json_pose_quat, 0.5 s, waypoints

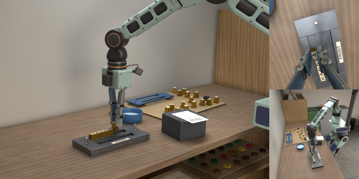R 468 417 871, 1 0 -100, -100 -1 -1, 14. Base. Camera -522 1166 1298, 74 -62 -25, -64 -77 2
{"arm": {"position": [0.468, 0.417, 0.871], "rotation": [0.001, -0.710, 0.704, -0.003], "gripper": 0.014}, "base": [0.000, 0.000, 0.000]}

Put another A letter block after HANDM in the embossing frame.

{"arm": {"position": [0.468, 0.418, 0.866], "rotation": [0.003, -0.711, 0.703, -0.003], "gripper": 0.007}}
